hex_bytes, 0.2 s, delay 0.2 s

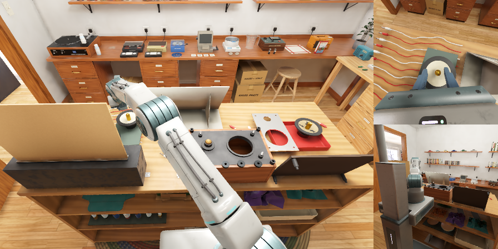R -325 586 729, -20 84 50, 93 0 37, 41. Base. Head -3 45. Camera 737, 0 70 71, 100 0 0

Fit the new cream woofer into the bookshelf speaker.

7EB8008178008008009FF800800800800800
